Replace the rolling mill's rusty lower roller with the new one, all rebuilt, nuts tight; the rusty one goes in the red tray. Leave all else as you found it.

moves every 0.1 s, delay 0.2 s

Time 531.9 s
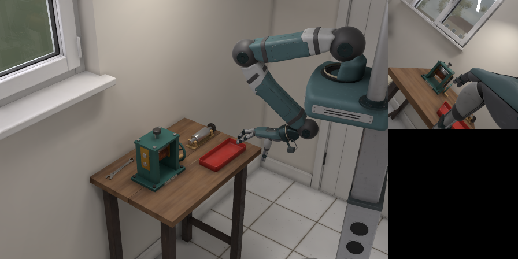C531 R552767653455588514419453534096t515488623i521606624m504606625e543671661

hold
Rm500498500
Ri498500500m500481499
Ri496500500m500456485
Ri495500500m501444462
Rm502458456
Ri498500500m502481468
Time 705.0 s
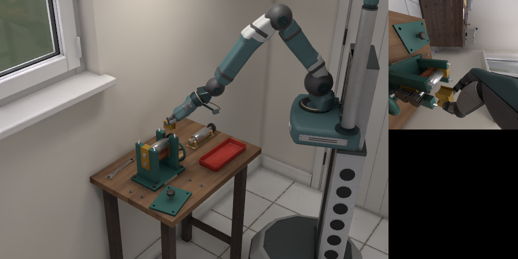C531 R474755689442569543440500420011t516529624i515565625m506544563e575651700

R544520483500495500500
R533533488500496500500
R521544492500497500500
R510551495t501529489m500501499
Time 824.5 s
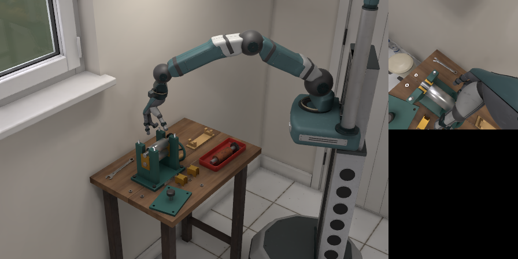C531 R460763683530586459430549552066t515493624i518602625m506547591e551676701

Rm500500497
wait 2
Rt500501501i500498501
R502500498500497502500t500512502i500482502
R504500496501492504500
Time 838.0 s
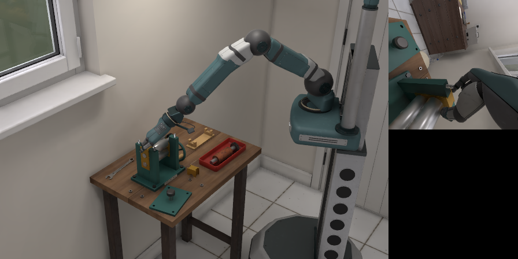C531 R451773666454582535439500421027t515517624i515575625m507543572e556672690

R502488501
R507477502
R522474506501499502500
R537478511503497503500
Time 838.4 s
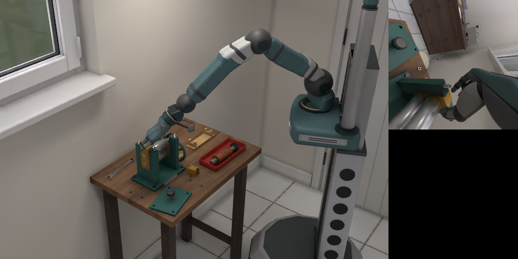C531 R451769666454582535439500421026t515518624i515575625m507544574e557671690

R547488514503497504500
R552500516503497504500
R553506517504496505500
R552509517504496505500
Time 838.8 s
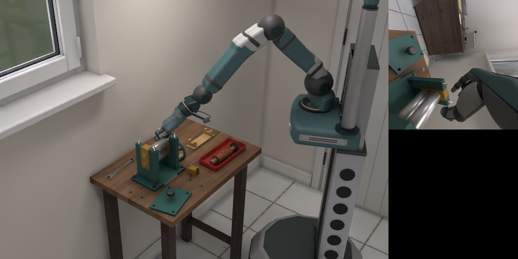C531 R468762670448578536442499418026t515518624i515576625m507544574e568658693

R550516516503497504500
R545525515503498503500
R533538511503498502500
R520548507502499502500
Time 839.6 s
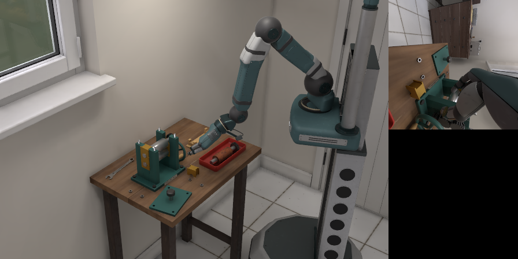C531 R497787680438569537448500415026t515518624i515576625m507544574e565660693

R501514500
R500504499
hold
hold
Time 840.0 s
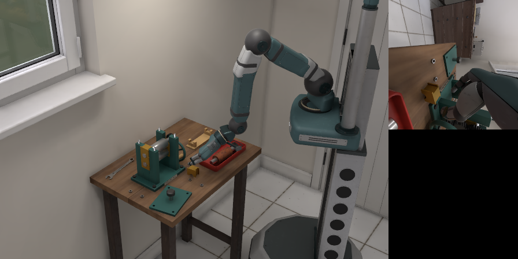C531 R497798680438569537448500415026t515518624i515575625m507544574e556671690

hold
R501507500
R501515500501499501500
R501518500
R501517500501499501500
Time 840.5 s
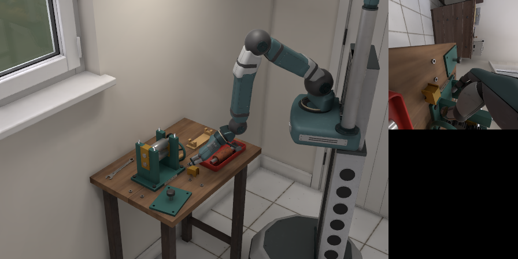C531 R497799680439570537448500415026t515518624i515576625m507544574e555673690

R500514500
R500511500
R500506500
hold
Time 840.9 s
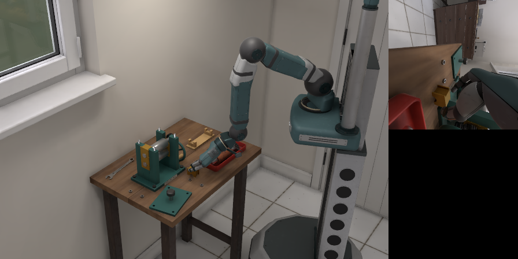C531 R497806680437568537449500414026t515518624i515575625m507544574e551680689

hold
Rt500504500i500496500
hold
Ri500496500
Rt500503500i500496500
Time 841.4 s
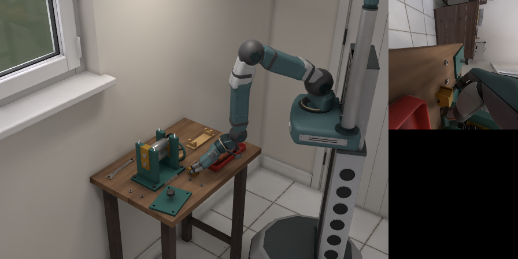C531 R497808680437568537449500414025t515519624i515575625m507544574e550681688

Rt500503500i500496500
Ri500496500
Rt500503500i500496500
Rt500503500i500496500
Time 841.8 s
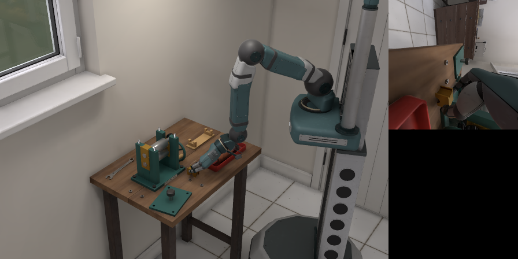C531 R497808680437568537449500414018t515523624i515570625m507544574e550681688

Rt500503500i500501500
Rt500503500
Rt500504499i501494499
Rt501515496i502482495m500500498
Rt502525491i504473490m500500497
Rt503527490i505472489m500500497
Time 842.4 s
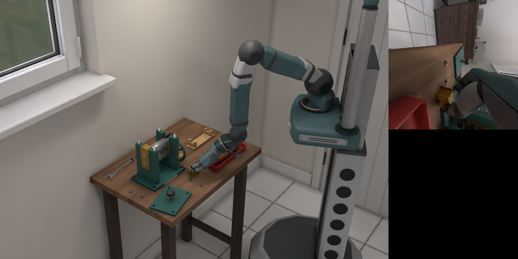C531 R497808680437568537449500414014t515527624i515568625m507544574e550681688

Rt503528490m500500497
Rm500500497
Rm500500497
Rm500500497
hold
Rm500500497
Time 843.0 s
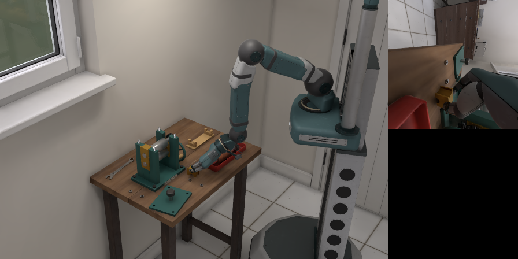C531 R497808680437568537449500414011t516529624i515565625m507544568e550681688

hold
Rm500500497
hold
R500499500
R500493500m500501499
R500485500
R500473500
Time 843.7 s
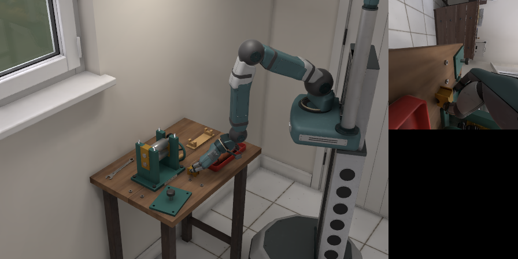C531 R497808680437568537449500414011t516528624i515565625m507544563e550681688

R501462500
R500453500
R500449500
R500448501
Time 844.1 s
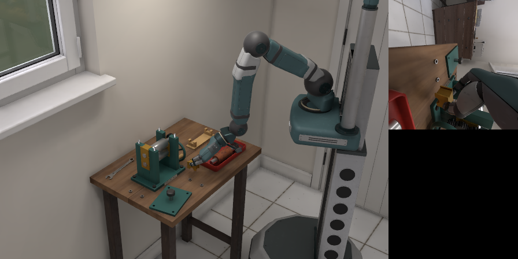C531 R497797680437568537449500414011t516528624i515565625m507545563e556671690

R500448501
R496448502500501500500
R492450504
R480456508500503500500
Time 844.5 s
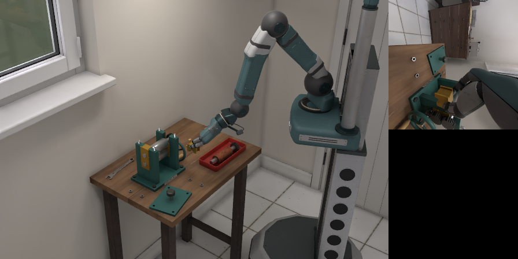C531 R497775680437568537449500414011t516528624i515565625m507545563e573654694

R468466512500505500500
R458481516500506500500
R454493518500506500500
R458503517500505500500
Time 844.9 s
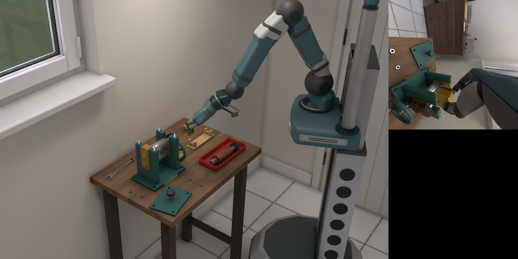C531 R489756683439568540446500416011t516528624i515565625m507545563e585646699

R465510514500504500500
R480516508
R493517502
R500511500
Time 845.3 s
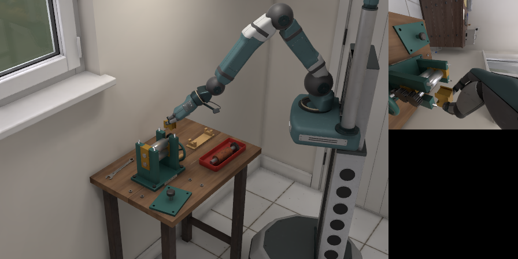C531 R472757690443569544440501420011t516528624i515565625m507545563e575651700

hold
hold
hold
Rt501527489
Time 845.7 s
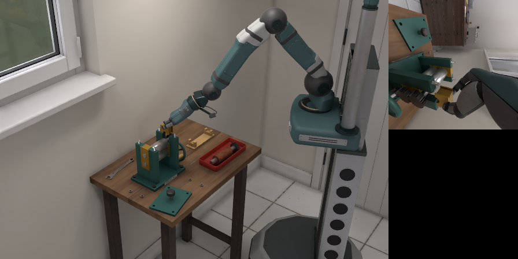C531 R470762690443569544439501420011t516528624i515565625m507545563e571654700

hold
hold
R501502500
R501504500502499500500
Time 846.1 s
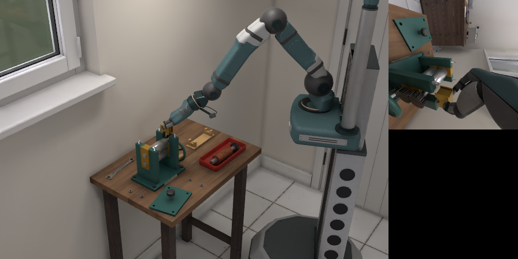C531 R470762690443569544439500420011t516529624i515565625m507545563e571654700

R501505500
R501505500501499500500
R501505500
R500504500
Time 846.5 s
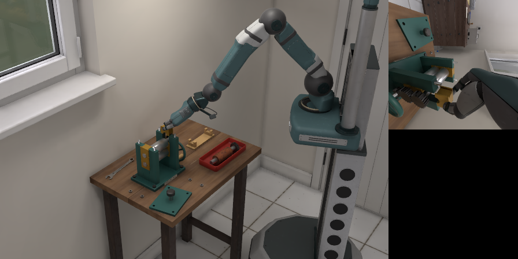C531 R470763690442568545440502420011t515529624i515565625m507545563e570655700

R500504500
R500505500
hold
hold
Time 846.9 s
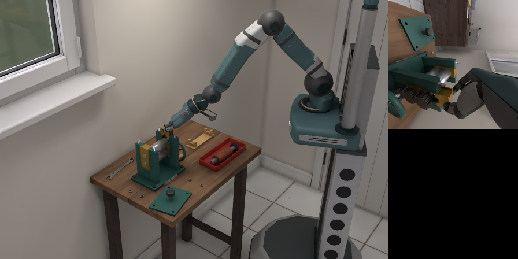C531 R470766690442568545441502420011t515529624i515565625m507545563e568656700

R501499500
hold
hold
hold
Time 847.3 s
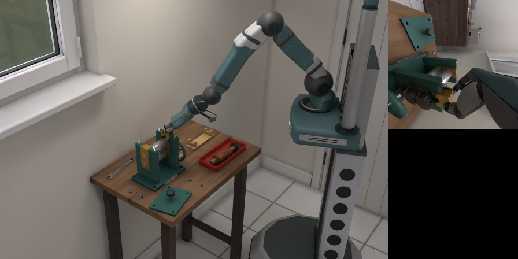C531 R470767690442568545441502420011t515529623i515565625m507545563e568657700

R499503501499501500500
R498507502498502500500
R498511501
R500512500
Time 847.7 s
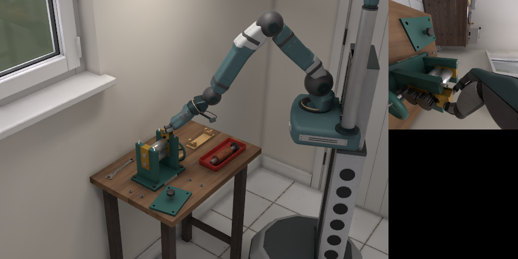C531 R470768690442569544440501420011t515529623i515565625m507545563e567657700

R499512500
R499510500
R499505500
hold
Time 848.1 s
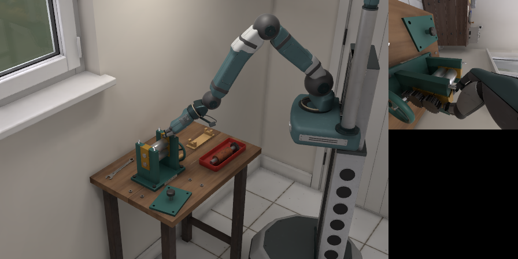C531 R470773690443569544439501421011t515528623i515565625m507545563e564660699

hold
R500500500
hold
hold
hold
R500500500500500500500
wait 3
R500499500
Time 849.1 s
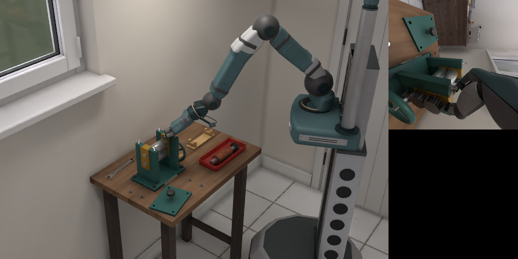C531 R470773690443569544439500420012t515528623i515565625m507545563e564660699

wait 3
R500500500t502522493i503478492
Rt501509498i501491498
Rt500499500i500501500
Rt500497500i500503500
Rt500496500i501505500
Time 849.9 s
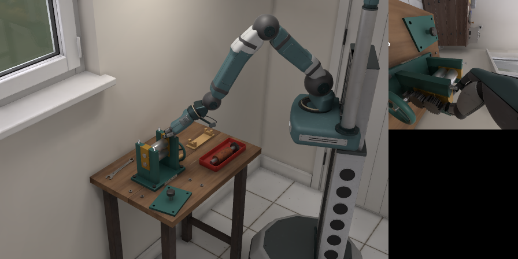C531 R470773690443569544439500420012t515528624i515565625m507545563e564660699

Rt500491500i500510500m500499505
Ri500508500m500499506
Rt500495500i500504500m499500507
Ri500501500m499500506
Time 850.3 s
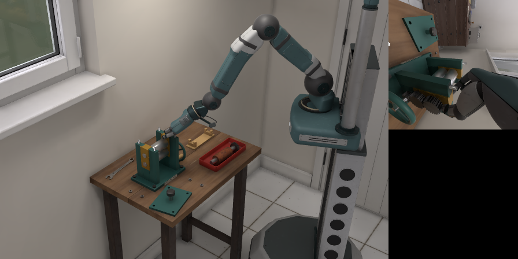C531 R470773690442569544439500420020t515523624i515571625m507544564e564660699

Rm499500505
Rm500500504
Rm500500502
hold
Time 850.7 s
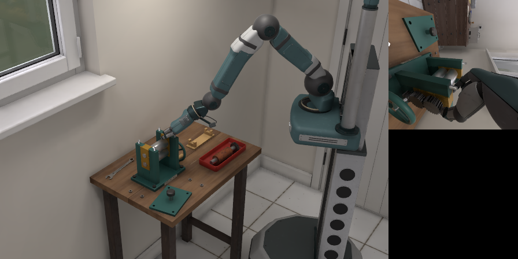C531 R470773690443569544439500420027t515518624i515575625m506544572e564660699

hold
R501489501
R503477503499501499500
R514468506499502496500
R526464509498503493500
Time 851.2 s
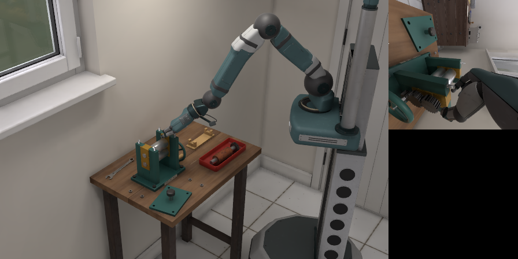C531 R470770690443569544439500421027t515518624i515575625m506544574e565659699

R537470512498504490500
R544479515497505488500
R548484516497507487500
R549485516497507487500
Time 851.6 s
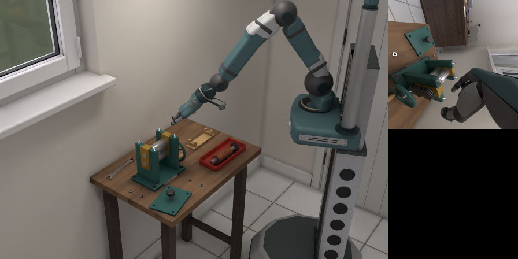C531 R483757694453576545436505424027t515518624i515575625m506544574e580648702

R549486516497507487500
R548486517497508487500
R548486517497508487500
R548486517498508487500
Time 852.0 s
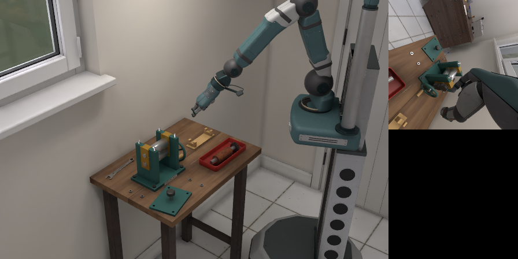C531 R505750701472585545430514430027t515518624i515575625m506544574e598640706

R547486517498509487500
R544487516498509487500
R536490514498508490500
R525493510499506493500
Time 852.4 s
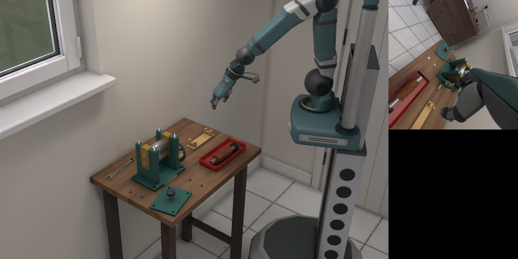C531 R526745707493590544425525438027t515518624i515575625m506544574e617636708

R513496506499504495500
hold
hold
hold
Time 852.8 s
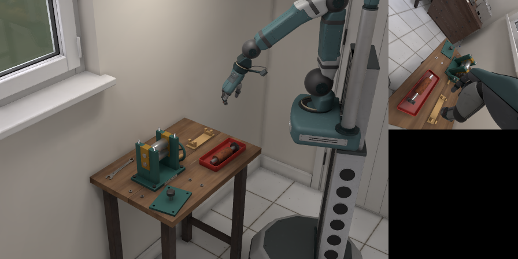C531 R536742711505591542423530443027t515518624i515575625m506544574e627636708

hold
B500500504
B499500511
B498500519
B497500527
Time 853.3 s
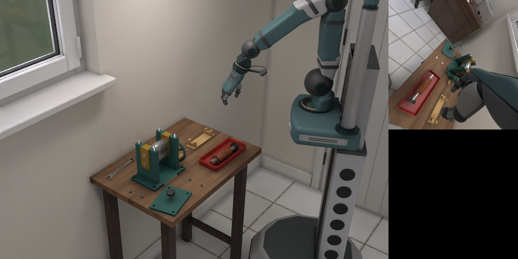C531 R535742710505591542424531443027t515518624i515575625m506544574e626636708

B497500535
B496500542
R500500499500499500500 B495500548
B494500555
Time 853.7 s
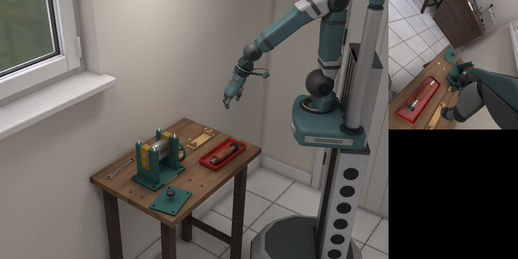C531 R537742701501591543429531436027t515518624i515575625m506544574e627636707

B494500561
B494500566
B493500570
B493499574
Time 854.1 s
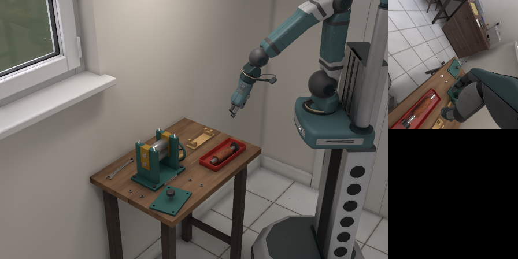C531 R541742683494590542442531425027t515518624i515575625m506544574e629636705

B493499577
B492499580
R500500500 B492499582
B492499583
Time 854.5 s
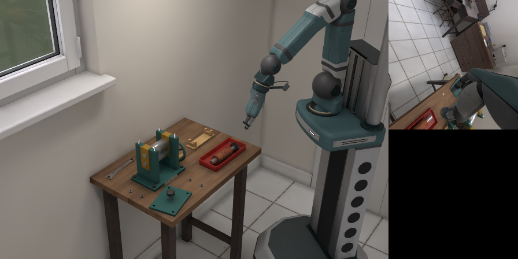C531 R552742662484590540460531414027t515518624i515575625m506544574e633636703

B492499584
B492499583
B492499582
B492499579
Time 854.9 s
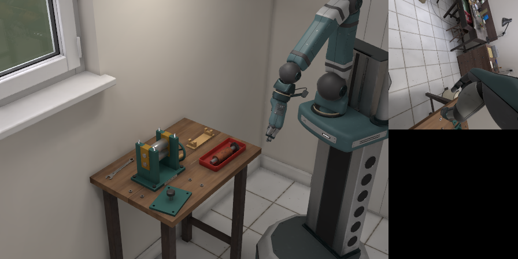C531 R569742641475590534483531406027t515518624i515575625m506544574e637636701

B492499576
B493499573
B493499570
B494499565
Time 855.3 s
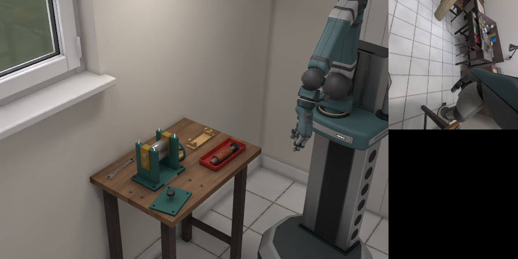C531 R589742627467590528506531405027t515518624i515575625m506544574e641636701

B494500559
B495500553
B496500547
B496500541
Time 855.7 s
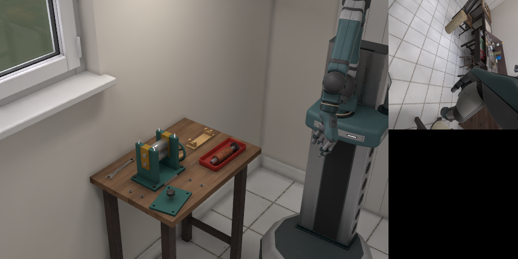C531 R608742618463590521524531408027t515518624i515575625m506544574e645636702

B497500534
B498500526
R499500500 B498500518
B499500510
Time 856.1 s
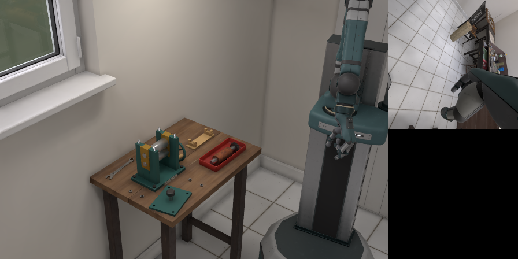C531 R620742615460590516534531411027t515518624i515575625m506544574e647636702

hold
B505500500
B513500500
B521500500
